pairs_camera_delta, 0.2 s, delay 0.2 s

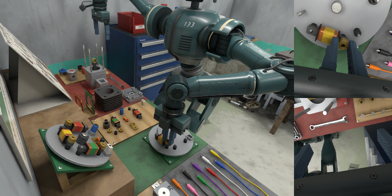R -241 -338 987, -5 84 54, -62 -46 64, 110. L 73 144 644, -6 84 54, 72 41 -56, 17. Base. Camera 525, 5 -84 -54

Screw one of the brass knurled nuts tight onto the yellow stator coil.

R: position x=+0 y=+0 z=+0 | L: position x=+0 y=-1 z=-1 rotation rx=-2.7 ry=+43.3 rz=+28.6 grip=-17 | base forward=+0 left=+0 turn_left=+0.0
